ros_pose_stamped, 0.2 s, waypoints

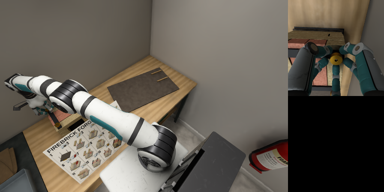R 749 268 179, 0 0 -100, 61 -79 0, 35, tips 0 -26 147, 24 -8 146, 15 21 147, -15 21 146, -25 -8 146. Base. Camera -3 136 899, 43 -43 -79, -70 -71 0
pose: {position: {x: 0.7486, y: 0.2675, z: 0.1786}, orientation: {x: 0.946, y: 0.324, z: -0.001, w: 0.002}}
gripper: {position: 0.0354}
thumb: {thumb_x: 0.0000, thumb_y: -0.0260, thumb_z: 0.1468}
index: {index_x: 0.0244, index_y: -0.0078, index_z: 0.1462}
middle: {middle_x: 0.0149, middle_y: 0.0207, middle_z: 0.1466}
ring: {ring_x: -0.0149, ring_y: 0.0208, ring_z: 0.1462}
little: {little_x: -0.0247, little_y: -0.0083, little_z: 0.1462}
base: {forward: 0.0000, left: 0.0000, turn_left: 0.000}

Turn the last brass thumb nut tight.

pose: {position: {x: 0.7486, y: 0.2673, z: 0.1793}, orientation: {x: 0.846, y: 0.533, z: -0.001, w: 0.003}}
gripper: {position: 0.0355}
index: {index_x: 0.0249, index_y: -0.0077, index_z: 0.1462}
middle: {middle_x: 0.0154, middle_y: 0.0202, middle_z: 0.1465}
ring: {ring_x: -0.0153, ring_y: 0.0203, ring_z: 0.1461}
little: {little_x: -0.0241, little_y: -0.0081, little_z: 0.1463}
base: {forward: 0.0000, left: -0.0002, turn_left: 0.000}
